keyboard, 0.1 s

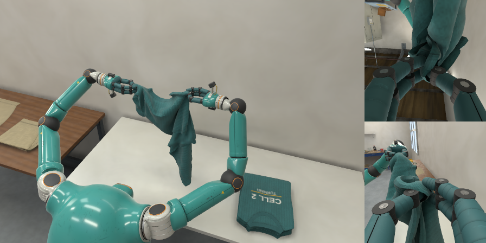R 42 664 1102, -82 8 56, 56 -2 83, 0, tips 0 -6 145, 12 4 147, -12 4 147. L -206 665 1144, 93 5 -36, 36 0 93, 0, tips 0 5 147, 12 -6 147, -12 -5 148. Base. Camera 1319, 1 60 80, 100 -2 0

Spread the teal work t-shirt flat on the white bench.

R> a2 f3 s1 q1 L> a2 r15
